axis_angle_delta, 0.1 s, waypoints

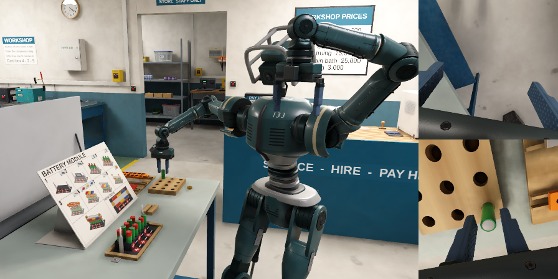R 185 -592 64, 0 0 -100, 56 -83 0, 31. L 330 255 494, 0 0 -100, 0 100 0, 110. Base. Camera 1078 711 610, -67 -71 -23, -73 68 1

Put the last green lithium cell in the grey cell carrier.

right position: 0.1 0.0 0.0; rotation: 0.11 0.66 0.74 0.4; gripper: 0.0
left position: 0.0 0.0 0.0
base: 0.1 0.0 0.0
